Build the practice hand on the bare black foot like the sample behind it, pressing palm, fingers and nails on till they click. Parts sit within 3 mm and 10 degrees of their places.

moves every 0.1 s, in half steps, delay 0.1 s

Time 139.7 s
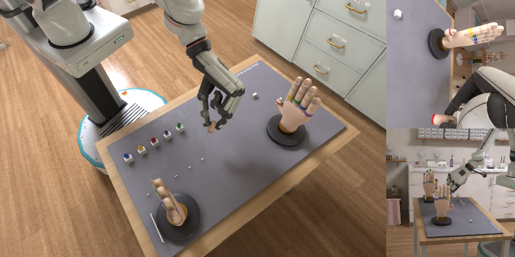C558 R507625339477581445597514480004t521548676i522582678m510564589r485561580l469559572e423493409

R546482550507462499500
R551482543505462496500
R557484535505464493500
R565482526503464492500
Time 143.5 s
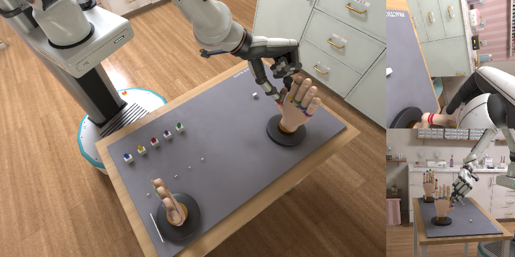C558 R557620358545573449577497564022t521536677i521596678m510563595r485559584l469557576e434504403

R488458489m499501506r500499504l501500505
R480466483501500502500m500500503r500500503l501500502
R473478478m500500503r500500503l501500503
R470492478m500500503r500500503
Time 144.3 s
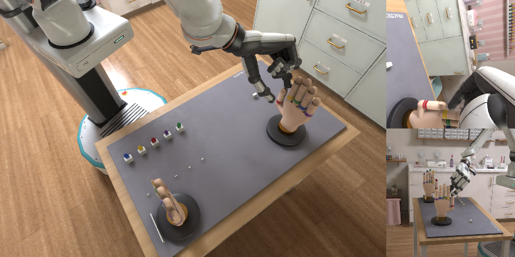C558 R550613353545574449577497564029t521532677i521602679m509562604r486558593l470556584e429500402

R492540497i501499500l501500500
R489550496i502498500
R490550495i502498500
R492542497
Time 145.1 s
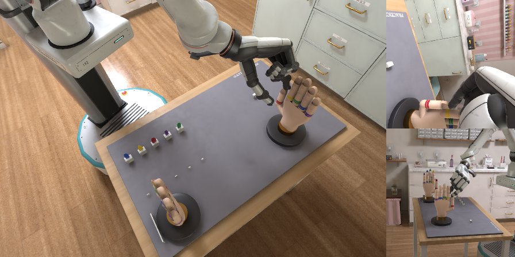C558 R550613352546574450577495564028t521532677i522601678m509562606r486557594l470556584e428500402

Ri499500500
Ri499502500
Ri499502500
hold
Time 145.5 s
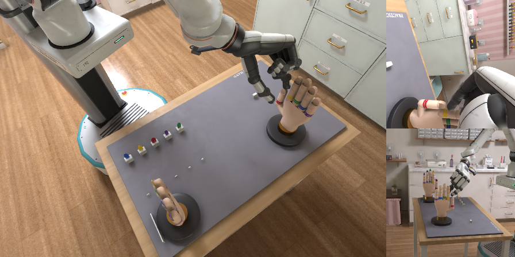C558 R550613352545574449577497564028t521532677i522600678m509562606r486557594l470556584e428500402

R493496501501504502500t500506500i499494500
R486494499503508503500t501511500i500489500
R475494495507516505500t500512500i500488500
R461492495509526508500t500511500i500493500
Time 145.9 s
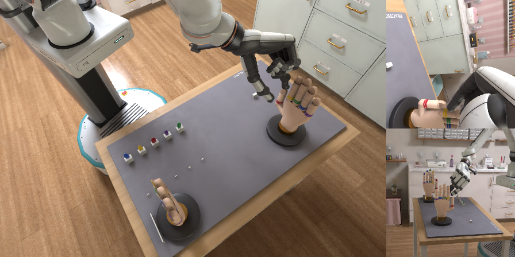C558 R548612352541575449580497560017t521539677i522593678m509562606r486557594l470556584e427498403

R454490493509532511500t500503499i500495499m500500499r500500499
R449492494509534511500t500499500i500498500m499500500r501500500
R449498494509536511500t500499500i500499500r500500501
R448500492508538509500t501507499i501494499m500500499r500500499l500500499
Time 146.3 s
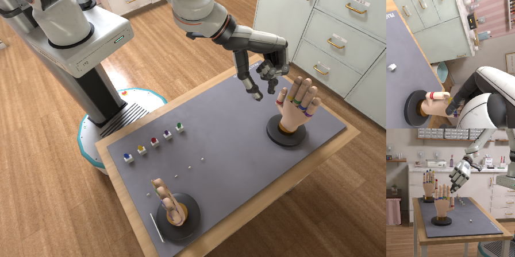C558 R539611350526581447591499542008t521545676i522587678m509562605r486557593l470556584e423494407

R448504492507538508500t500501500i500498500m501500500r499500500l500500501
R448508492507538505500t500502499i500497499l501500500
R445512492505536503500t500507498i501492498m500500497r500500497l501500498
R441514493505538503500t500499500i500499500m499500500r501500500l501500500
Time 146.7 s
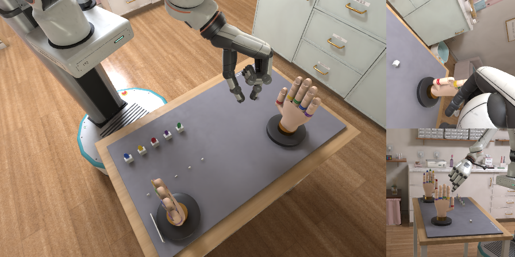C558 R527612349507585449599501515004t522547676i522584678m509562605r485557593l470555585e419491410

R441514493503538500500t501505499i501495499m500500498r500500498l500500498
R439516494502538499500t501510498i502491497m500500496r500500496l500501497
R438518496502538499500t500498501i500503501m500500502r500500501l500500501
R435520496500538497500t499494502i498509502m500500503r500500503
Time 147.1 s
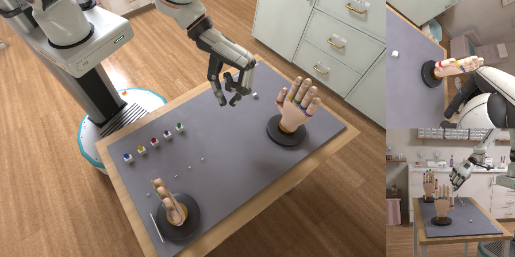C558 R512616347491588453599501483000t523556674i524575675m509562601r486557590l470556581e416488413

R431522497500538497500r500500503
R431522497499538496500i499504501m500500501r500500501
R429524495500538494500
R429526495499536493500
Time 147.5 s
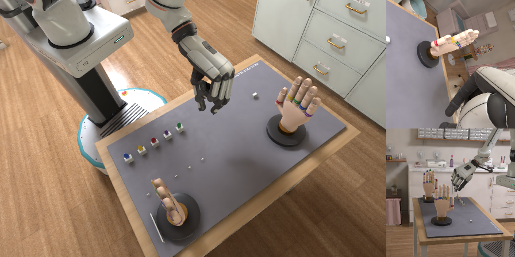C558 R497621346482589458590497456004t521548676i522585678m509562605r486557593l470555584e414487414

R429528495498536494500
R429528495498536494500
R428530497499536493500
R425530496498536491500
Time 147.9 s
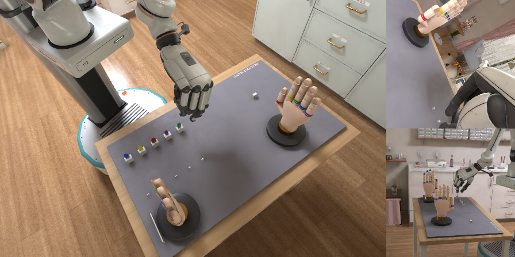C558 R482628345477590463574492433004t521548676i522585678m509562605r486557593l470555584e414487414

R428530497496536493500
R434532497498532494500
R449534499499524496500
R470530499499514498500
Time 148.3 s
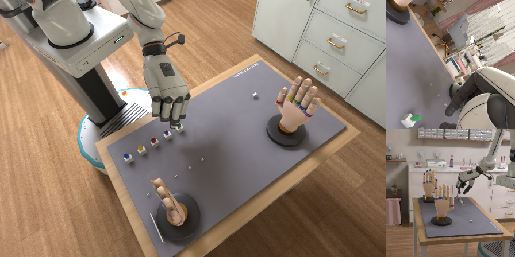C558 R467635345475592469554487417004t521548676i522585678m509562605r486557593l470555584e417489412

R487520501
hold
R498500501500500500500
hold
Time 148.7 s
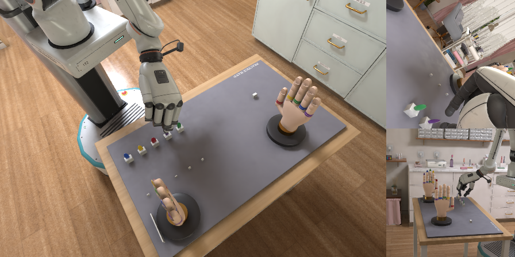C558 R465638345474592469551486415004t521548676i522585678m509562605r486557593l470555584e419490411

hold
hold
R499516498497500500500t500503500i500498500
R499532498t500505500i500495500
R500532500498502501500
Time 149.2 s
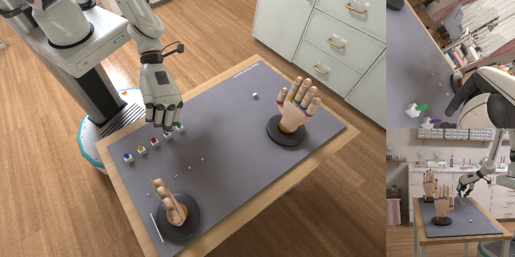C558 R465642344474591468551485415001t521550676i522583678m509562605r486557593l470555584e423493410

R498520501t500504500i501495500
R498508501t500504500i501495500
Ri501495500
Rt500504500i500495500
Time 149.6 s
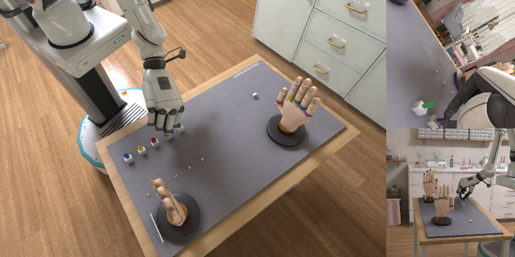C558 R465645344473591468550485415000t522555677i523577679m509562605r486557593l470555584e425495409

Rt500501500i500498500
Rt501507498i501492497m500500498r500500498l500500499
Rt501514495i502486494m500499495r500500496l501500496
Rt502518493i503482492r500500496l501501496
